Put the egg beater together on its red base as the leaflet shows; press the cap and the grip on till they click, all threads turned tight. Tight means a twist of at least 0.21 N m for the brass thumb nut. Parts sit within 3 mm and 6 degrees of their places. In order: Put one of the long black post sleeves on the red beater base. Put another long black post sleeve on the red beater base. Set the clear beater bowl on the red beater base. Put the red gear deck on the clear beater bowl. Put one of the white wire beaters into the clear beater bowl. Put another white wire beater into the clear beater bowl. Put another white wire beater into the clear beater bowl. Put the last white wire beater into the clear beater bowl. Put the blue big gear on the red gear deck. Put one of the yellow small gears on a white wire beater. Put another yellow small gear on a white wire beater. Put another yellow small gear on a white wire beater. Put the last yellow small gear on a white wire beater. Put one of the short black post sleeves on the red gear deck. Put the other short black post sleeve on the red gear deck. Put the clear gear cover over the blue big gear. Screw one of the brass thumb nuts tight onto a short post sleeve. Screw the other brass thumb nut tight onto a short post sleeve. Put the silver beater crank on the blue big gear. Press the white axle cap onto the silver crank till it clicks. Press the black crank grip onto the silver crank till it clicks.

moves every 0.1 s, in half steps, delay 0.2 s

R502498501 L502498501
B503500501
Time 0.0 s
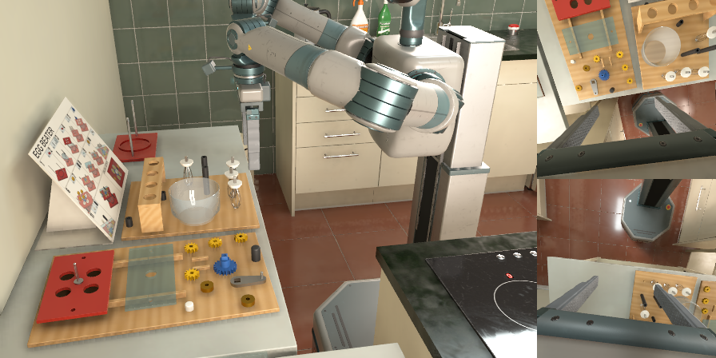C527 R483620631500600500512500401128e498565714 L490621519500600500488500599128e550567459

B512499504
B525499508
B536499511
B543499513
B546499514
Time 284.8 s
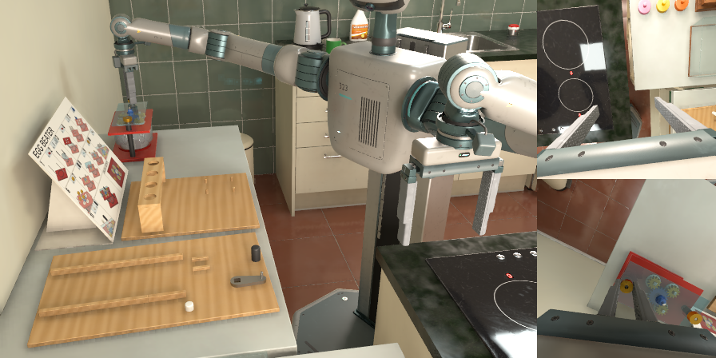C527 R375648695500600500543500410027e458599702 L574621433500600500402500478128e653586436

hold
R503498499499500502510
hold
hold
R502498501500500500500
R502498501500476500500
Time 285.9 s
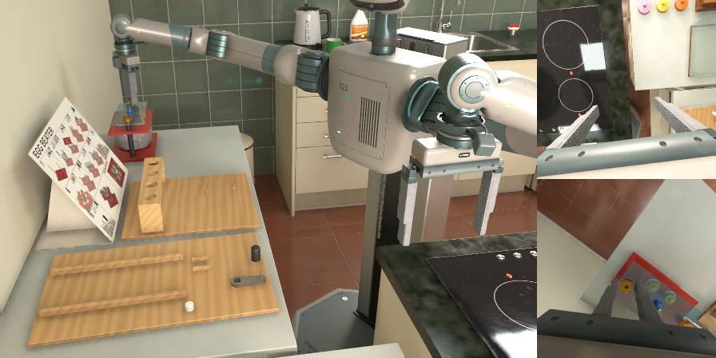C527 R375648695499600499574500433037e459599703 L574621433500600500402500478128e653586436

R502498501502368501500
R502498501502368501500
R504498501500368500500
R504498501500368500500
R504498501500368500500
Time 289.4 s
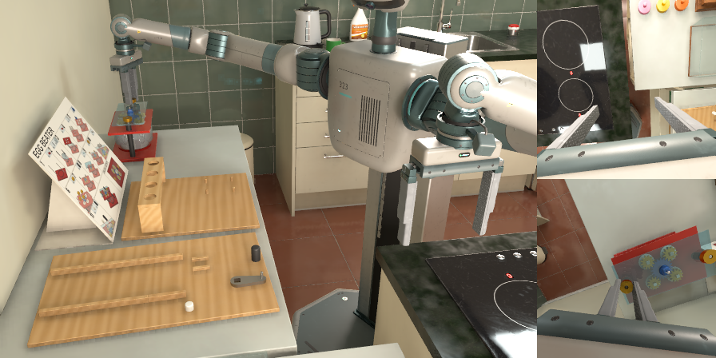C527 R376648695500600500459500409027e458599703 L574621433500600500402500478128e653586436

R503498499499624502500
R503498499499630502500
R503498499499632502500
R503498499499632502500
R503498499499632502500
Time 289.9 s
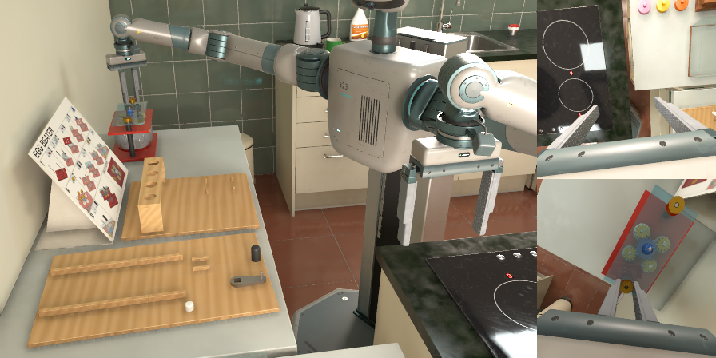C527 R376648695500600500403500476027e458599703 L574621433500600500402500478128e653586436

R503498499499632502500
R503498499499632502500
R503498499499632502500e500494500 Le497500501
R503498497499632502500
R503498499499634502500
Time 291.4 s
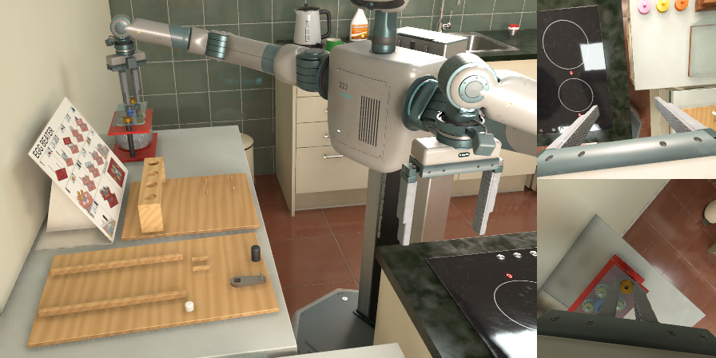C527 R376648695500600500586500551027e458599702 L574621433500600500402500478128e653586436

R503496497499632502500
R503496497499632502500
R503496497499632502500
R503496497499632502500
R501496496499634502500
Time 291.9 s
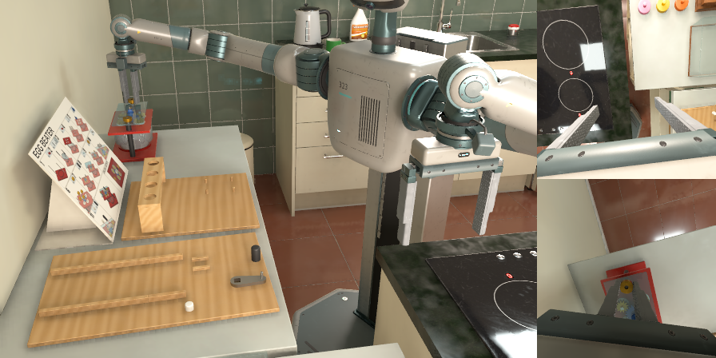C527 R376648695500600500590500457027e458600703 L574621433500600500402500478128e653586436

R501496496499610502500
R501496496499568502500
hold
hold
hold
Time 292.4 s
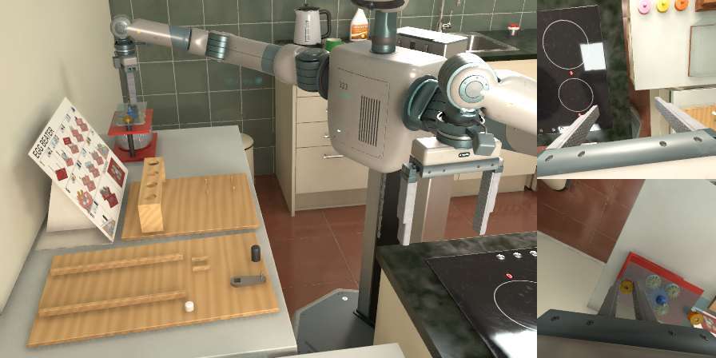C527 R376648695500600500543500410027e458600702 L574621433500600500402500478128e653586436

hold
R503496497499498502510
hold
hold
R502498501500500500500
R501498503500492500500
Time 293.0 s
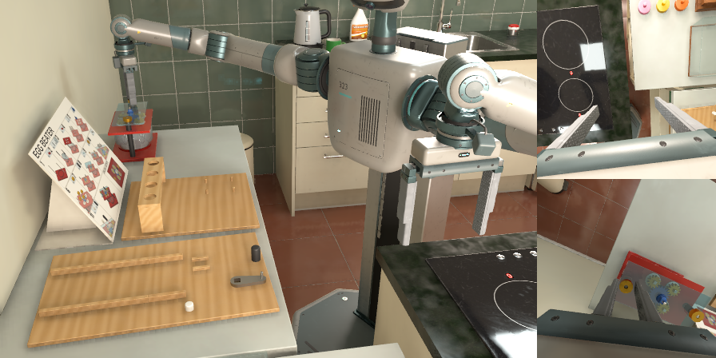C527 R375648694499600500542500409037e458600703 L574621433500600500402500478128e653586436

R502498501500456500500
R502498501500414500500
R504498500500384500500
R504498501500372500500
R502496501502370501500
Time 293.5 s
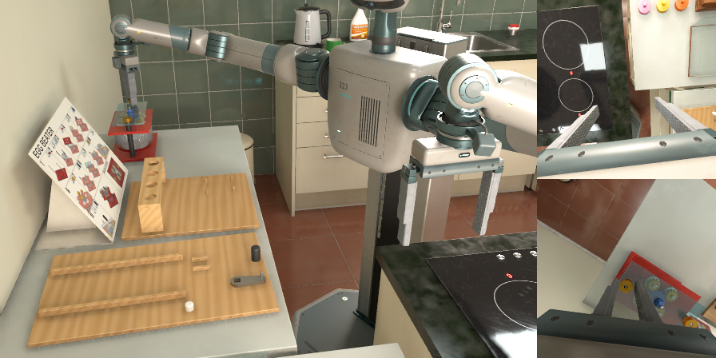C527 R375648695500600500568500426037e458600702 L574621433500600500402500478128e653586436

R502496501502368501500
R503498499500368500500
R503498499500368500500
R502498501500368500500
R502496501500368500500
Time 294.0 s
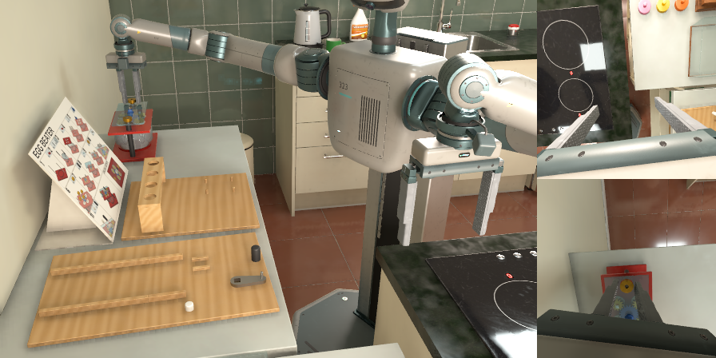C527 R376648695500600500599500514037e458600702 L574621433500600500402500478128e653586436

R504496501500368500500
R502498501500368500500
R502498501500368500500
R502498501499368502500
R503498499499368502500
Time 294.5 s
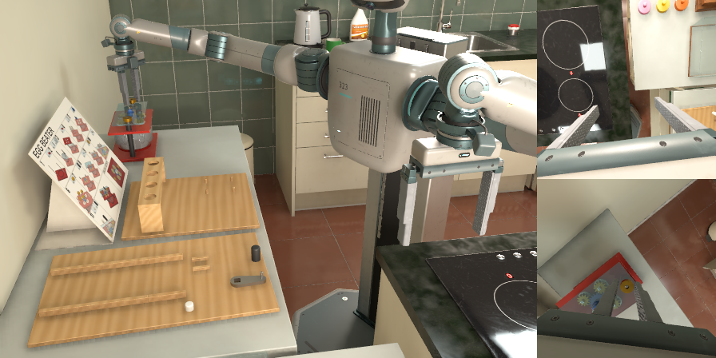C527 R375648695500600500535500594037e458600702 L574621433500600500402500478128e653586436

R504496501502368501500
R504496500502368501500
R503498499500368500500
R503498499500368500500
R502498501500368500500
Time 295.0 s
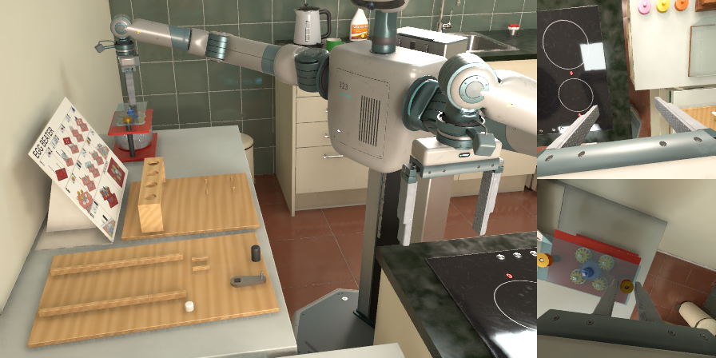C527 R376648695500600500450500586037e458600703 L574621433500600500402500478128e653586436

R502496501500366500500
R502498501500366500500
R503498499500368500500
R503498499502368501500
R502496501502368501500e500494500
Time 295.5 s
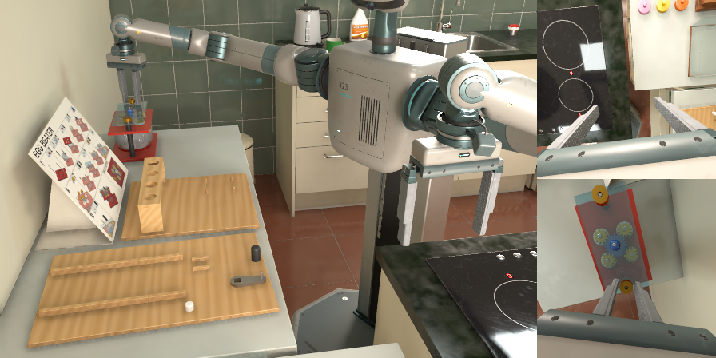C527 R375648695499600500400499505037e458600703 L574621433500600500402500478128e653586436

R504496501502368501500
R504498501500368500500
R504498500501374498500
R503498499500412500500
R501498498500452500500
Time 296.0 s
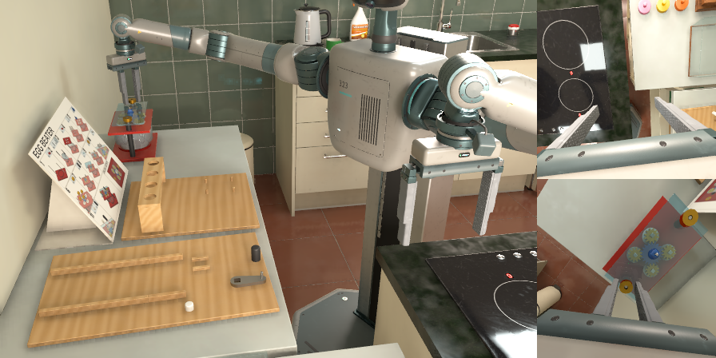C527 R376648695499600500440499420037e459600703 L574621433500600500402500478128e653585436

hold
hold
hold
R502496501500502500484
hold
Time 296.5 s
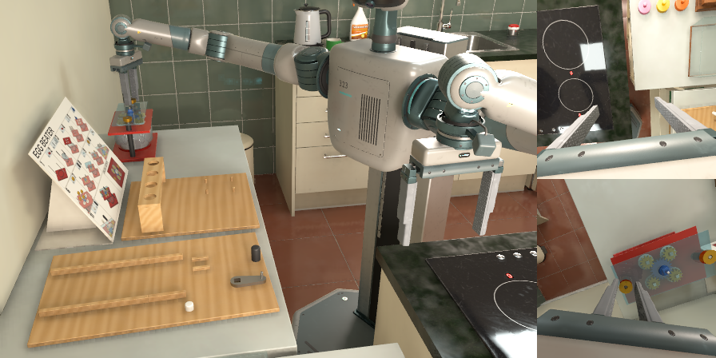C527 R375648695499600500466499406037e458600703 L574621433500600500402500478128e653585436

hold
hold
R503496499500506500492
R503496499500544500500
R503496499500586500500
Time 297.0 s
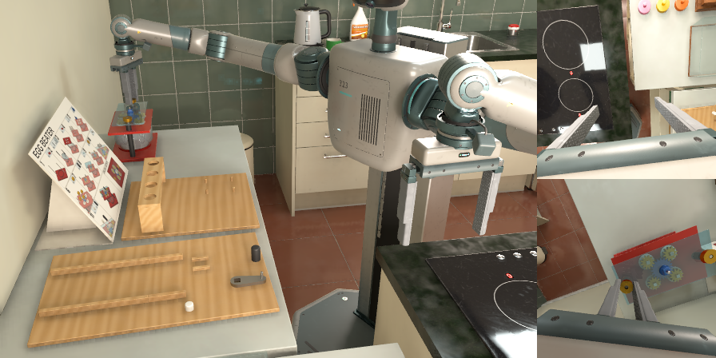C527 R376648695500600500465500406027e458600703 L574621433500600500402500478128e653585436

R503496499499616502500
R503496499499628502500
R503496499499632502500
R503496497499632502500
R503496497499632502500
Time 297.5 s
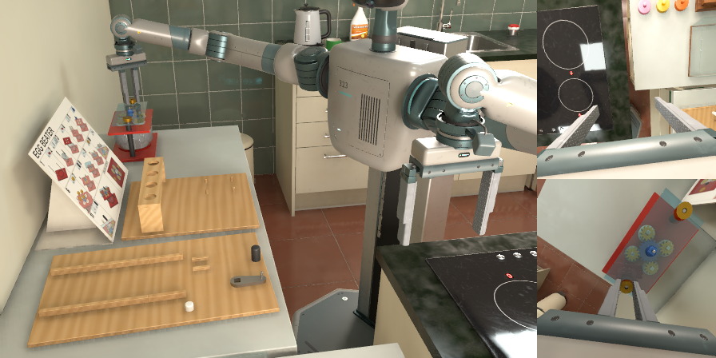C527 R376648695500600500409500458027e458600703 L574621433500600500402500478128e653585436

R503496497499632502500
R503496497499632502500
R503498497499632502500
R503496499499632502500
R503496499499632502500
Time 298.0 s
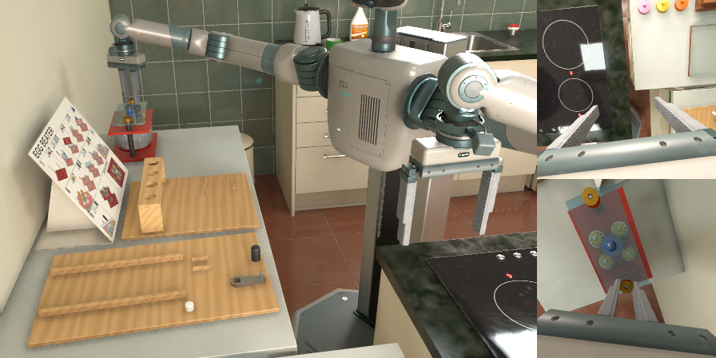C527 R376648695500600500415500552027e458600702 L574621433500600500402500478128e653585436

R503496499499632502500
R503496499499632502500
R503496497499632502500
R503496497499632502500
R503496497499632502500
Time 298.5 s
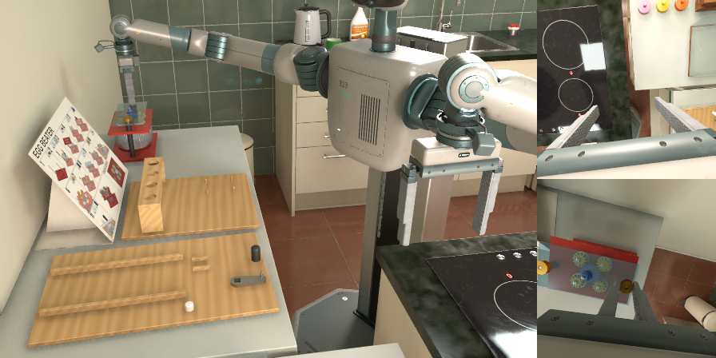C527 R376648695500600500495500600027e458600702 L574621433500600500402500478128e653585436

R503496497499634502500e502494501 Le497500501
R503496497499634502500
R503496497499634502500
R503496497500634500500
R503496497500632500500
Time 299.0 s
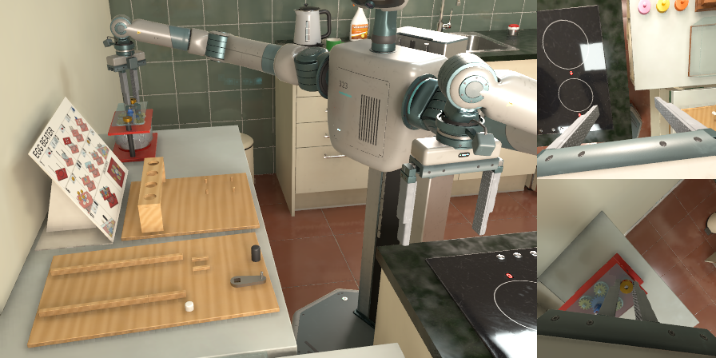C527 R376648695500600500581500559027e458600703 L574621433500600500402500478128e653585436

R503496497499632502500
R503496497499632502500
R503496497499632502500
R503496497499632502500
R503496497499634502500
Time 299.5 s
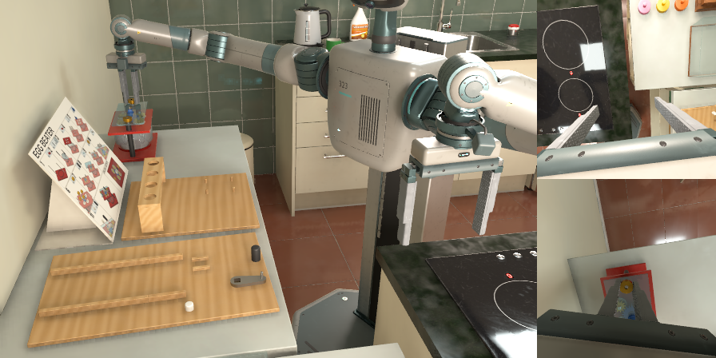C527 R376648695500600500594500466027e458600703 L574621433500600500402500478128e653585436

R503496497499626502500
R503496497499590502500
hold
hold
hold
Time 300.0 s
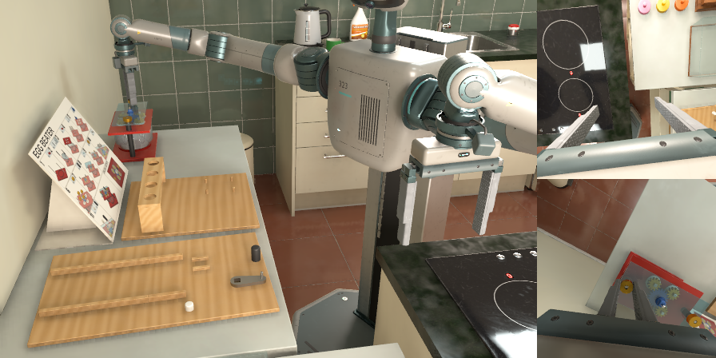C527 R376648695500600500543500410027e458600703 L574621433500600500402500478128e653585436

hold
hold
R503496497500500500510
hold
hold
hold
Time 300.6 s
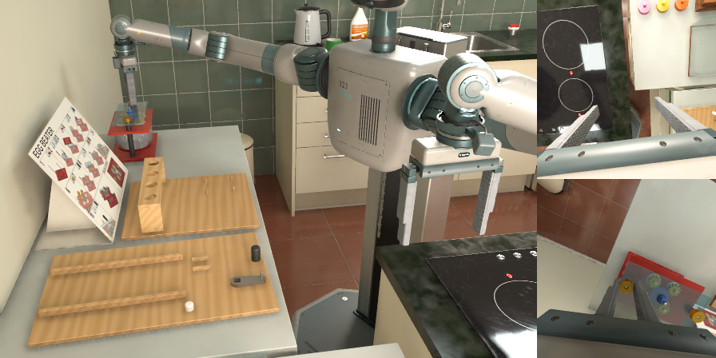C527 R376648694500600500542500409037e458600702 L574621433500600500402500478128e653585436

R501498503499476502500
R501498503499434502500
R502498501500396500500
R503498499500376500500
R503498499502370501500
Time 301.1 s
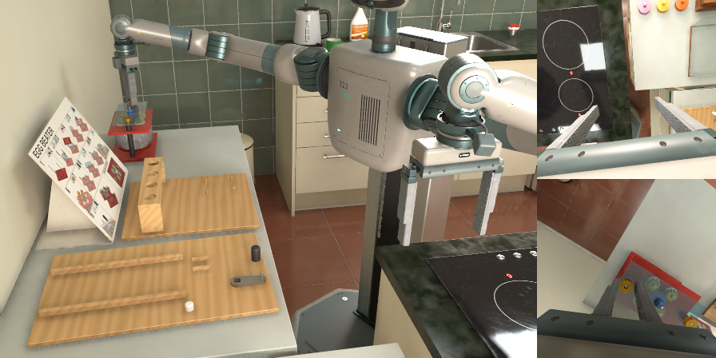C527 R376648695500600499574500433037e458600703 L574621433500600500402500478128e653585436

R502498501502368501500
R504496501500368500500
R504496501500368500500
R502498501500368500500
R502498501500368500500
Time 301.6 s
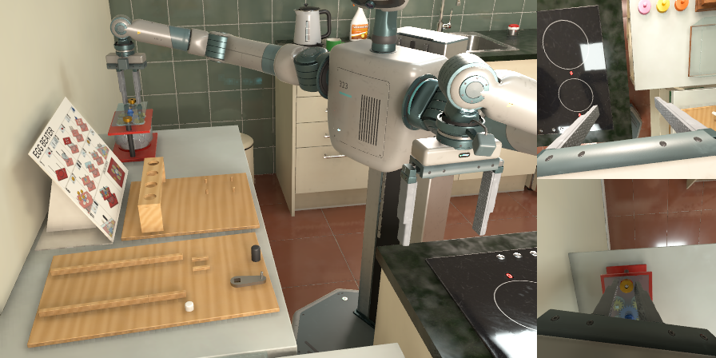C527 R376648695500600500597500523037e458600702 L574621433500600500402500478128e653585436

R502498501500368500500
R503498499502368501500
R503498499502368501500
R502496501500368500500
R502496501500368500500
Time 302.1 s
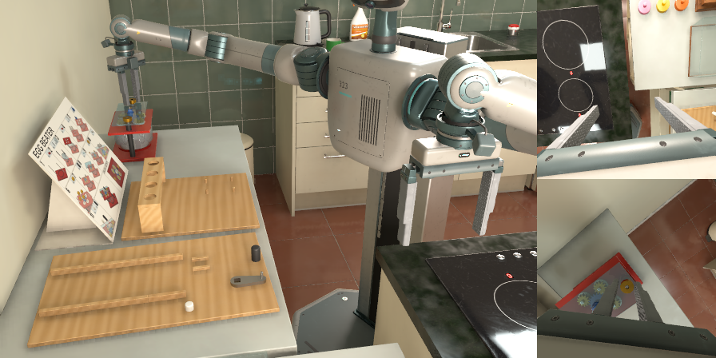C527 R376648695500600500535500594037e458601702 L574621433500600500402500478128e653585436

R502496501500368500500
R503498499500368500500
R504498500500368500500
R504498500500366500500
R504498501500366500500
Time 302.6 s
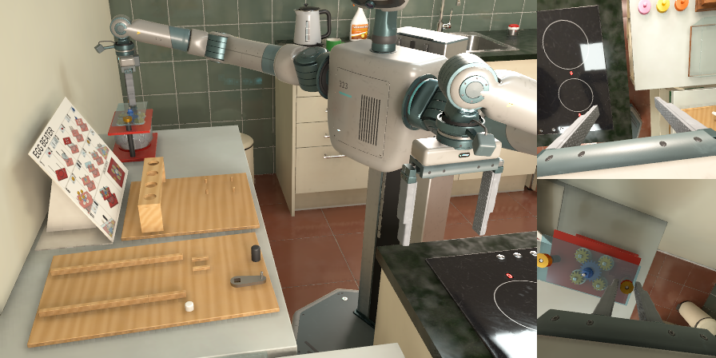C527 R375648695500600500450500586037e458601702 L574621433500600500402500478128e653585436

R502498501500368500500
R502498501500368500500
R503498499500368500500
R503496499500368500500
R502496501500368500500
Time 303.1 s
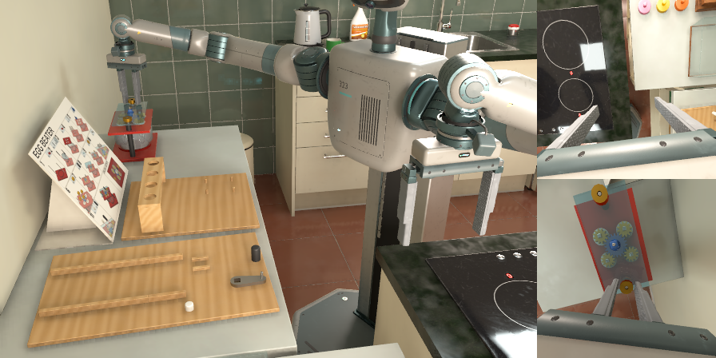C527 R376648695499600500400499496037e458601703 L574621433500600500402500478128e653585436

R502496501502368501500
R502498501502368501500
R503498499502368501500
R503498499500390500500
R503498499500432500500
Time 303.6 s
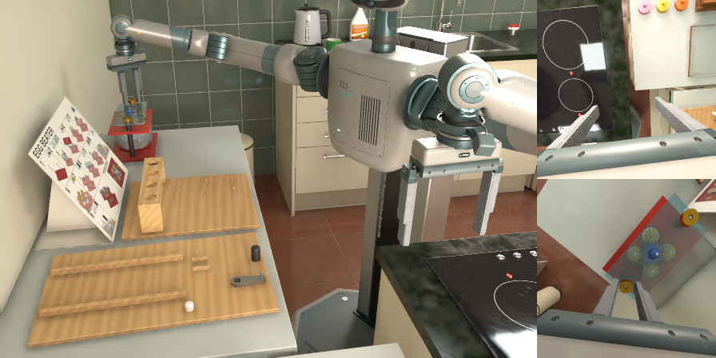C527 R375648695499600500440499420037e458601703 L574621433500600500402500478128e653585436

hold
hold
hold
hold
R504496501500500500484
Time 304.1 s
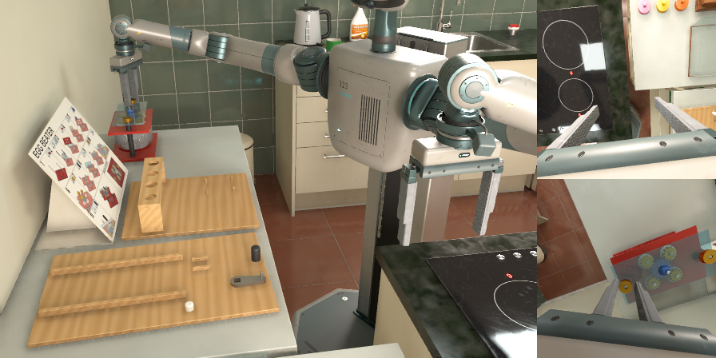C527 R375648695499600500466499406037e458601703 L574621433500600500402500478128e653585436

hold
hold
hold
R503496499500524500492e499496497
R503496499500566500500
R503496499500604500500
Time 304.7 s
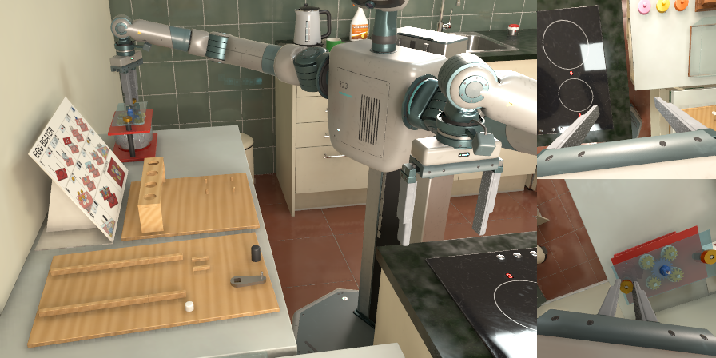C527 R376648695499600500463500407027e458601703 L574621433500600500402500478128e653585436

R503496499500624500500
R503496499500630500500
R503496499499630502500
R503496499499632502500
R503496499499632502500
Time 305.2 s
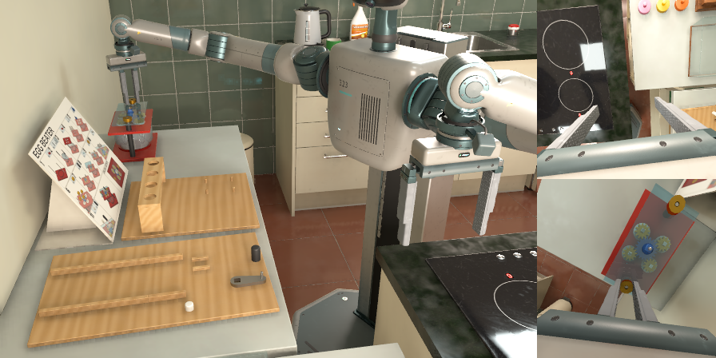C527 R376648695500600500406500467027e458600703 L574621433500600500402500478128e653585436

R503496499499632502500
R503496499499632502500
R503496499499632502500
R503496497499632502500
R503496497499632502500
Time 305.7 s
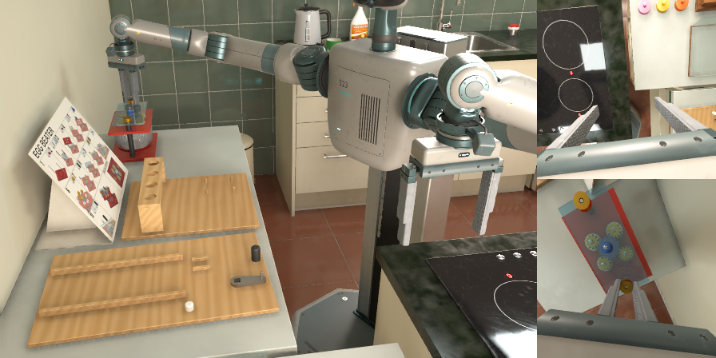C527 R376648695500600500420500560027e458601702 L574621433500600500402500478128e653585436

R503496497499634502500
R503496499499634502500
R503496499499632502500
R503496499499632502500
R503496497499632502500e501494503 Le497498501
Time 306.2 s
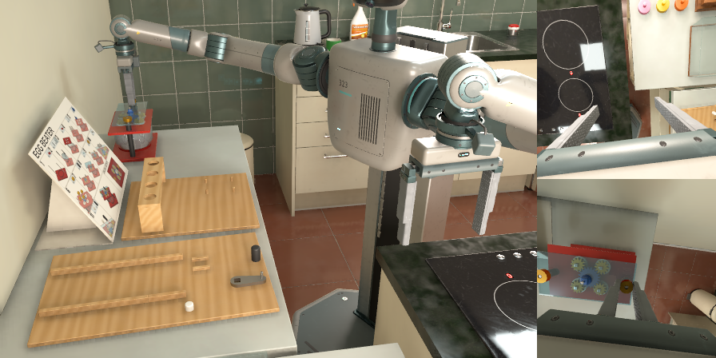C527 R376649695500600500515500599027e458601702 L574621433500600500402500478128e653585436

R503496497499632502500
R503496497499632502500
R503496497500632500500
R503496497500632500500
R503496497500632500500
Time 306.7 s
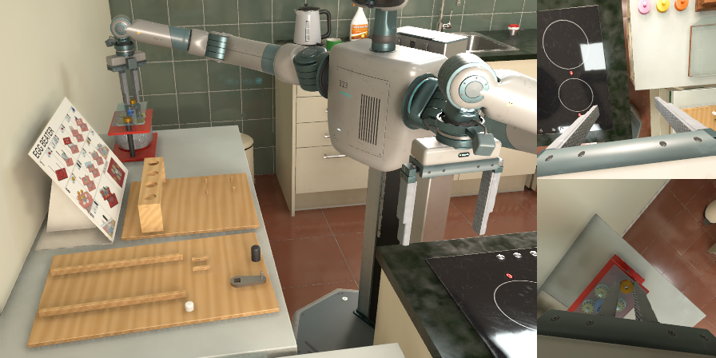C527 R376649695500600500591500542027e458600702 L574621433500600500402500478128e653585436

R503496497500632500500
R503496497500634500500
R503496497500634500500
R503496497500632500500
R503496497500632500500
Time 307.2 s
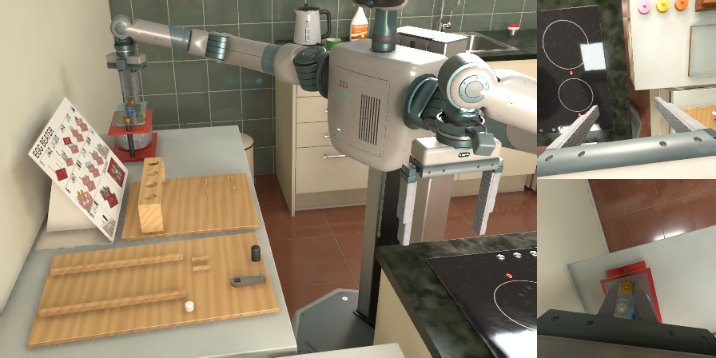C527 R376649695500600500590500457027e458601702 L574621433500600500402500478128e653585436

R503496497500608500500
R503496497500568500500
hold
hold
hold
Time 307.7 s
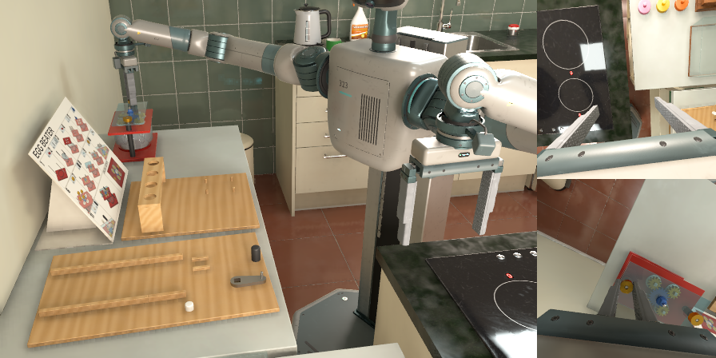C527 R376649695500600500542500409027e458601702 L574621433500600500402500478128e653585436

hold
R501496496500498500510
hold
hold
R504498501
R503498503499492502500
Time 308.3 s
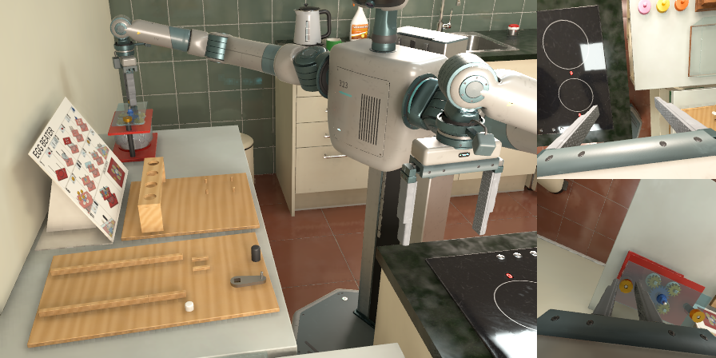C527 R375648694500600500542500409037e458601702 L574621433500600500402500478128e653584436

R503498503499456502500
R504498501500416500500
R504498500502384501500
R503498499502372501500
R502496501500368500500
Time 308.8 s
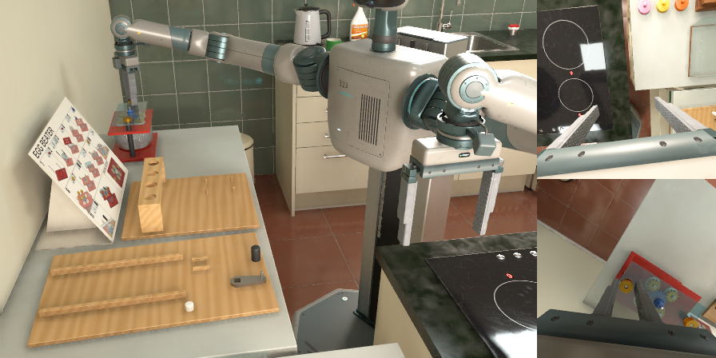C527 R376649695500600499567500426037e458601702 L574621433500600500402500478128e653585436

R502496501500368500500
R503498499500368500500
R502498501502368501500
R502498501502368501500
R502496501500368500500
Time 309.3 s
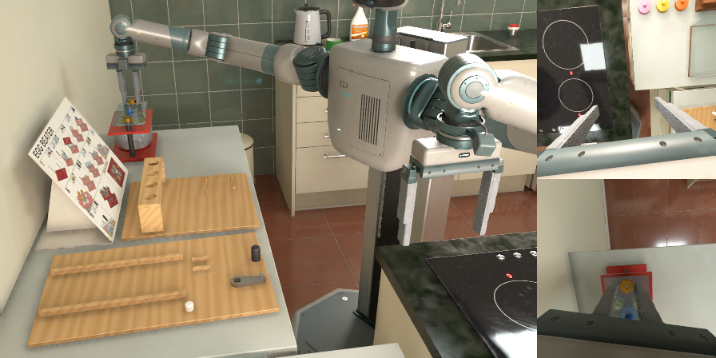C527 R376649695500600499599500514037e458601702 L574621433500600500402500478128e653585436

R503496499500368500500
R503496499500368500500
R504498501500368500500
R504498501500368500500
R504498501500368500500
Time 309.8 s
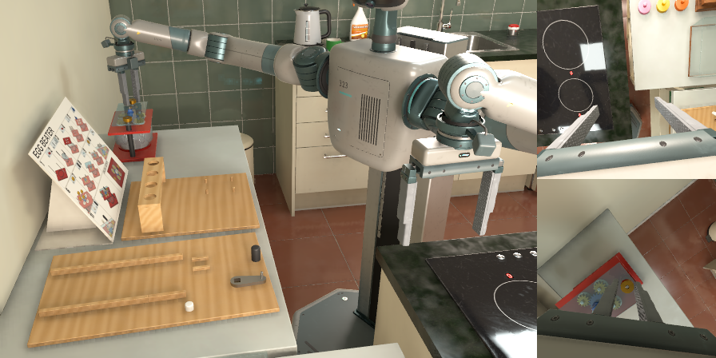C527 R375648695500600500534500594037e458601702 L574621433500600500402500478128e653585436

R503498499500368500500
R503498499500368500500
R502498501500368500500
R502498501500368500500
R502496501500368500500
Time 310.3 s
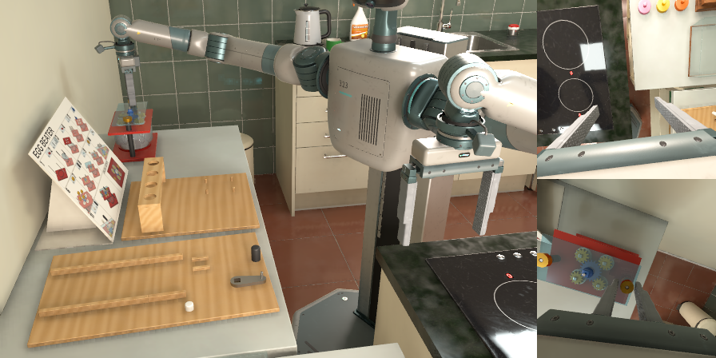C527 R376649695500600500449500586037e458601702 L574621433500600500402500478128e653585436

R503496499500368500500
R503498499500368500500
R502498501500366500500
R504498501500366500500
R504498501500368500500
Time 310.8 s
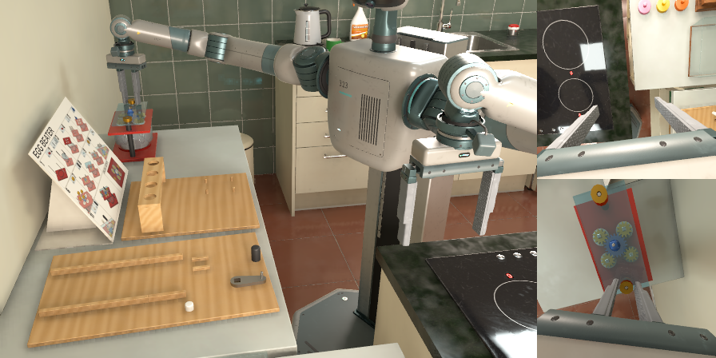C527 R375649695500600500400500506037e458601702 L574621433500600500402500478128e653585436

R504498500500368500500
R503496499500368500500
R503496499500374500500
R502498501500412500500
R502498501500454500500
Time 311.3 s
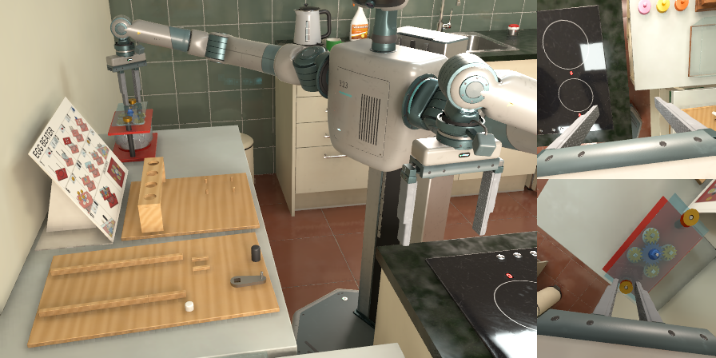C527 R376649695500600500440500420037e458601702 L574621433500600500402500478128e653585436

hold
hold
hold
R503498499501500503484
hold
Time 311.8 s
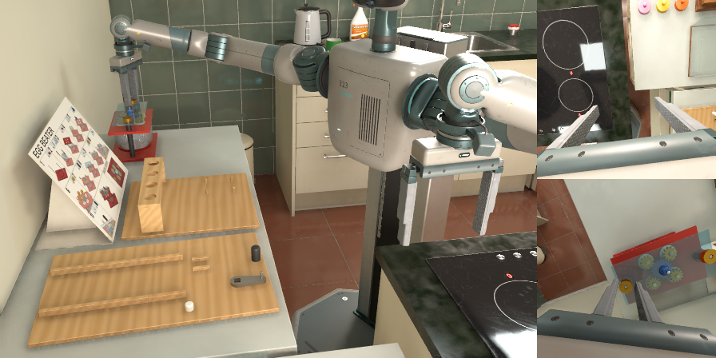C527 R375649695500600499466500406037e458601702 L574621433500600500402500478128e653585436

hold
R503496499
R503496499498506499500
R503496499498544499492
R503496499498586499500
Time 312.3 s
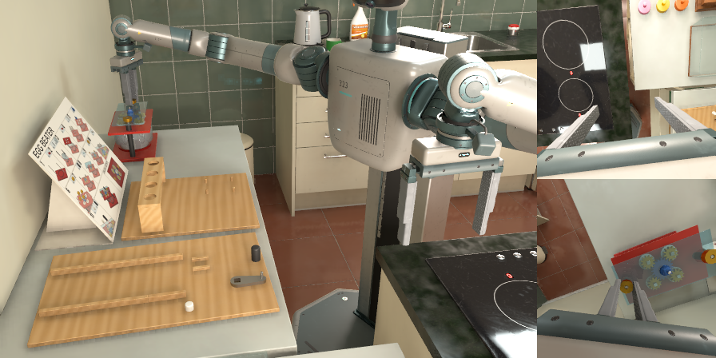C527 R376649695499600500465500406027e458601703 L574621433500600500402500478128e653585436

R503496499498618499500
R503496497497630501500
R503496497499632502500e499496502
R503496497499634502500
R503496497499634502500
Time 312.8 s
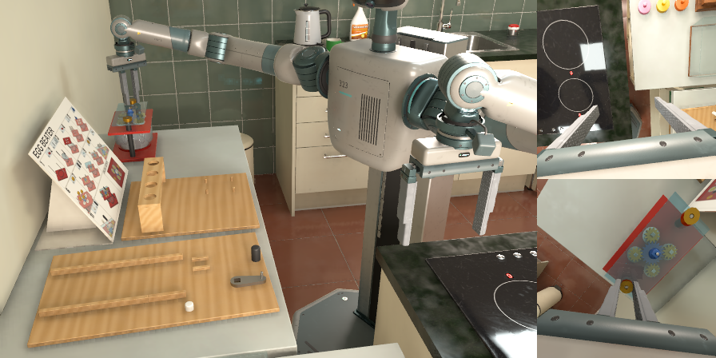C527 R376649695500600500409500459027e458601702 L574621433500600500402500478128e653584436

R503496497499634502500
R503496497499634502500
R503496497499634502500
R503496499499634502500
R503496499499634502500
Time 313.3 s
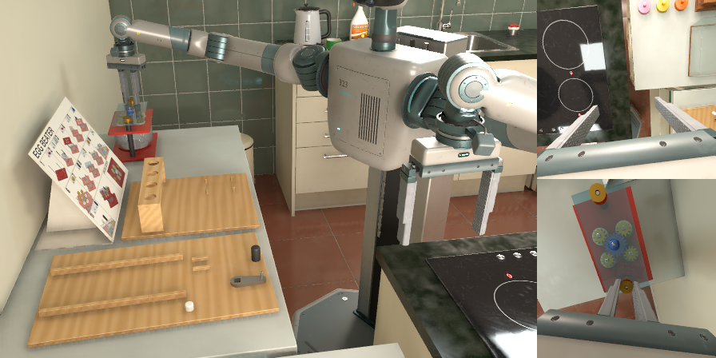C527 R376649695500600500411500545027e458601702 L574621433500600500402500478128e653584436

R503496499499634502500
R503496497499634502500
R503496497499634502500
R503496497501634503500
R503496497501634503500
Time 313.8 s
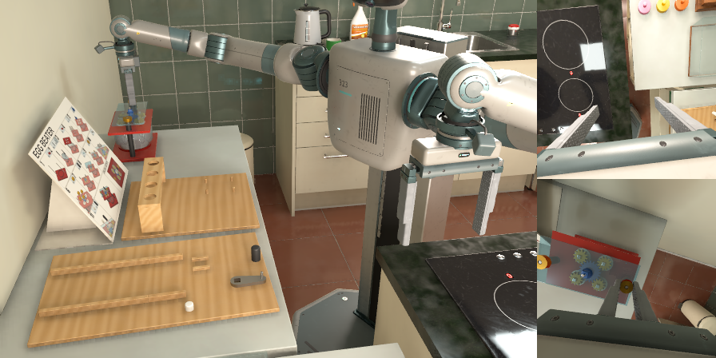C527 R376649695500600500499500600027e458601702 L574621433500600500402500478128e654584436

R503496497499634502500
R503496497500634500500
R503496497500628500500
R503496499500592500500
R501496498499552502490
